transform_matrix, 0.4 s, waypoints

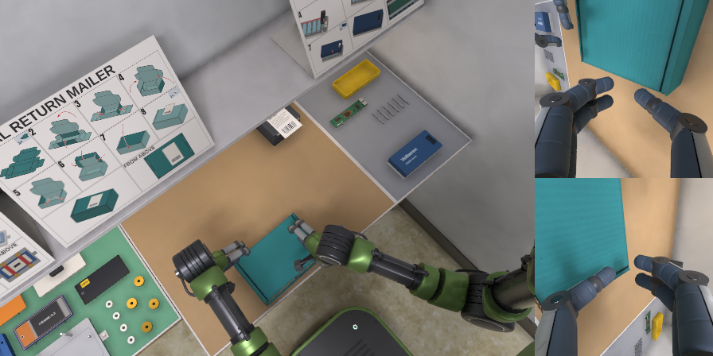R 458 -68 933, 72 1 -69, 69 0 72, 21, tips 0 -18 144, 12 20 146, -12 20 146. L 516 97 936, 0 -67 -74, 1 74 -67, 23, tips 0 21 146, 12 -20 146, -12 -19 147. Base. Camera 234 171 2052, 34 -23 -91, -63 -78 -4
right matrix: -0.008 0.691 0.723 0.458 1.000 -0.002 0.012 -0.068 0.010 0.723 -0.691 0.933; gripper: 0.021; thumb: 0.000 -0.018 0.144; index: 0.012 0.020 0.146; middle: -0.012 0.020 0.146
left matrix: -1.000 0.006 0.000 0.516 0.004 0.738 -0.674 0.097 -0.005 -0.674 -0.738 0.936; gripper: 0.023; thumb: 0.000 0.021 0.146; index: 0.012 -0.020 0.146; middle: -0.012 -0.019 0.147
base: 0.000 0.000 0.000

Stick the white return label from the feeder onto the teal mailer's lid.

right matrix: -0.016 0.590 0.807 0.536 1.000 0.009 0.013 -0.155 0.001 0.807 -0.590 0.935; gripper: 0.026; thumb: 0.000 -0.023 0.146; index: 0.012 0.022 0.147; middle: -0.012 0.021 0.146
left matrix: -1.000 0.001 -0.004 0.498 0.004 0.766 -0.643 0.100 0.002 -0.643 -0.766 0.934; thumb: 0.000 0.020 0.146; index: 0.012 -0.019 0.146; middle: -0.012 -0.020 0.147
